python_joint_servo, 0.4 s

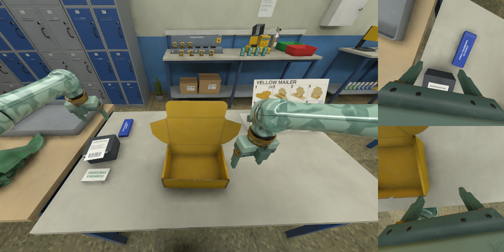R joints 108 43 -105 117 121 -96 88, 431 -173 927, -3 -1 -100, 25 -97 0, 85. L joints 92 55 -80 59 108 -95 50, 610 509 932, 20 8 -98, 30 -95 -2, 86. Torso joints 283. Base. Head 5 43. Camera 171 6 1324, 73 7 -68, 9 -100 0
right.servo_j([1.880, 0.749, -1.827, 2.043, 2.119, -1.673, 1.531])
right.gripper.move(0.085)
left.servo_j([1.597, 0.966, -1.404, 1.033, 1.880, -1.651, 0.870])
left.gripper.move(0.086)
torso.move(0.283)
base.move(0.000, 0.000, 0.000)
head.move(0.092, 0.742)

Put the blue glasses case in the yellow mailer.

right.servo_j([1.880, 0.751, -1.827, 2.045, 2.118, -1.673, 1.532])
left.servo_j([1.598, 0.968, -1.405, 1.037, 1.880, -1.653, 0.873])
base.move(0.010, 0.050, -0.166)
